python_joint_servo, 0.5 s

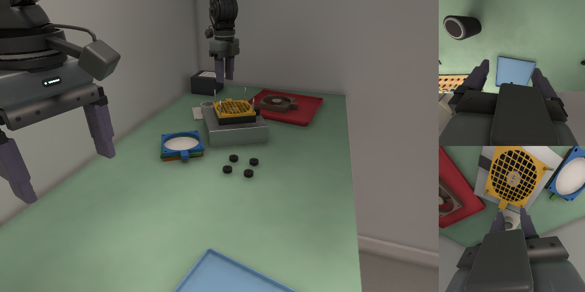R joints 92 46 -124 104 -58 -6 -22, 435 -272 185, 0 0 -100, 20 98 0, 35. L joints -59 87 42 138 -80 -14 135, 252 390 269, 0 0 -100, 0 -100 0, 94. Torso joints 747. Base. Camera -56 527 453, 47 -73 -50, -84 -53 -2
right.servo_j([1.608, 0.797, -2.156, 1.823, -1.017, -0.107, -0.380])
right.gripper.move(0.035)
left.servo_j([-1.035, 1.515, 0.734, 2.415, -1.389, -0.244, 2.350])
left.gripper.move(0.094)
torso.move(0.747)
base.move(0.000, 0.000, 0.000)

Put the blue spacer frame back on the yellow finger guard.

right.servo_j([1.640, 0.481, -2.190, 1.830, -0.989, -0.081, -1.063])
